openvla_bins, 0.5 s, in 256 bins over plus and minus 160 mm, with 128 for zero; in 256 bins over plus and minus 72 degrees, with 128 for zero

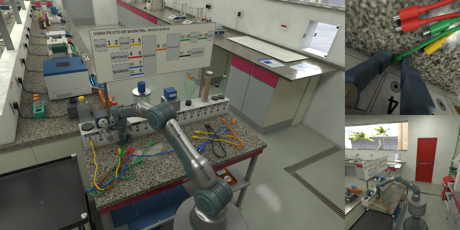R -319 175 1419, -7 76 65, -80 34 -49, 27. Base. Camera 962, 4 -83 -55

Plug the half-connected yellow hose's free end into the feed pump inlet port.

130 129 129 116 119 141 55 128 128 128
